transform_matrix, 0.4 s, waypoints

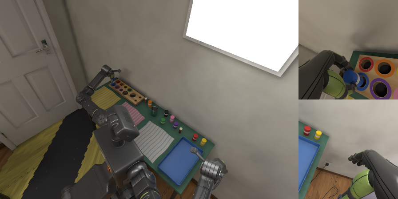R 337 -370 255, 0 0 -100, 100 0 0, 96, tips 15 -12 123, 21 106 124, 4 106 125, -13 107 122, -28 104 102. L 303 724 88, 2 2 -100, -50 -86 -2, 26, tips 15 -25 124, 24 -66 126, 6 -65 125, -10 -43 56, -22 -42 51. Base. Camera -120 -431 1076, 42 55 -72, 83 -56 5
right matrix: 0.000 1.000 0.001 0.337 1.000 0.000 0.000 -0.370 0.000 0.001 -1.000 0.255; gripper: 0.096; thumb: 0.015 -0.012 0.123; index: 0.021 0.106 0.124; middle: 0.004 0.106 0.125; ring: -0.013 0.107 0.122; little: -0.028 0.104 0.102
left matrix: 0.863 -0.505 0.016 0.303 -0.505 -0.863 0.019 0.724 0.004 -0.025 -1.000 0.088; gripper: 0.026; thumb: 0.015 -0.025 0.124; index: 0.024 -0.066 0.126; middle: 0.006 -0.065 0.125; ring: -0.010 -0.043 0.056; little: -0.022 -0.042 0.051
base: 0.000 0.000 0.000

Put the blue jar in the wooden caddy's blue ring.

right matrix: 0.000 1.000 -0.001 0.337 1.000 0.000 0.001 -0.370 0.001 -0.001 -1.000 0.255
left matrix: 0.863 -0.505 0.027 0.303 -0.505 -0.863 0.024 0.723 0.011 -0.034 -0.999 0.078; gripper: 0.011; thumb: 0.017 -0.039 0.121; index: 0.023 -0.058 0.123; middle: 0.006 -0.060 0.123; little: -0.021 -0.042 0.051
